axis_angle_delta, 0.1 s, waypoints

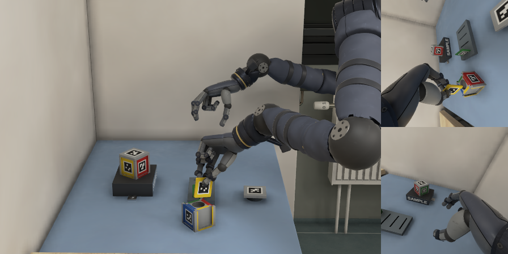R 514 -33 151, 7 49 -87, 95 24 21, 63, tips 15 8 124, 23 86 125, 6 86 125, -10 40 66, -21 39 60. L 391 313 124, 38 48 -79, -79 61 0, 0, tips 15 -39 124, 24 -53 126, 6 -54 125, -10 -42 56, -22 -42 51. Camera -88 1504 718, 37 -86 -34, -92 -39 -1

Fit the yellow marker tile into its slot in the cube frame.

right position: -0.1 -0.1 0.0; rotation: -0.68 -0.15 -0.71 0.1; gripper: 6.3; thumb: 0.0 0.0 0.0; index: 0.0 0.0 0.0; middle: 0.0 0.0 0.0; ring: 0.0 0.0 0.0; little: 0.0 0.0 0.0
left position: -0.8 1.4 -1.2; rotation: 0.39 -0.19 0.90 3.0; thumb: 0.1 -1.1 -0.4; index: -0.2 0.5 -0.2; middle: 0.0 0.5 -0.2; ring: 0.0 -0.2 -0.1; little: 0.0 0.0 0.0
